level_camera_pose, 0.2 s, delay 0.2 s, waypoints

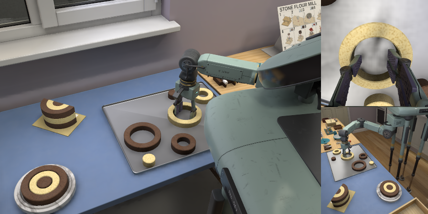R 120 841 1024, 0 100 0, -79 0 62, 54. Base. Camera 872, 1 62 78, 100 -2 0
R530710506500600500421500562054 B500500500

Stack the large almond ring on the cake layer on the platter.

R530712506500600500421500561068
